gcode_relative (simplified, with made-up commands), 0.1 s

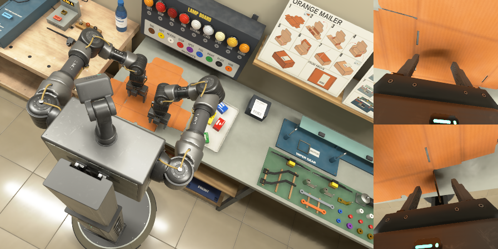R 416 -56 42, 0 0 -100, 3 -100 0, 75. L 517 122 30, 0 0 -100, 2 -100 0, 80. Base. Camera -244 -242 1369, 48 3 -88, 38 -91 18

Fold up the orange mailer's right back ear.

T1 G91 G1 X0.0 Y0.0 Z0.0 A0.0 B0.0 C0.0 S80.2
